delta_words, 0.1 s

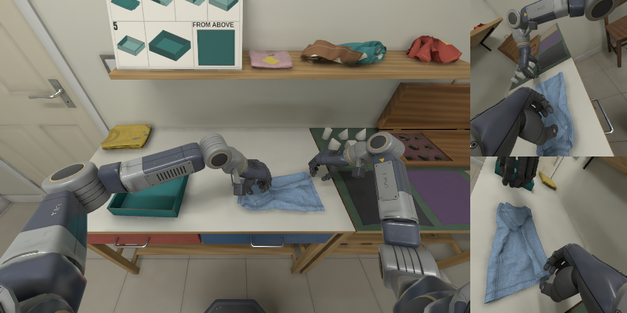R 320 558 437, 0 100 1, -79 0 62, 22, tips 15 28 124, 21 65 125, 4 65 125, -13 66 122, -28 68 109. L 71 513 342, 3 100 1, -95 3 -31, 23, tips 15 -28 124, 21 -66 125, 4 -66 125, -13 -66 122, -28 -68 109. Base. Head 0 46. Camera 1446, 0 72 70, 100 0 0

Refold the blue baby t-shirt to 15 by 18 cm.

R near 18 cw 7 tipleft 1 close 1t500501500i500500501m500500500r500499500l500499500 L open 1t500500500i500500500m500500500r500500500l500500500 B500500500 E500499
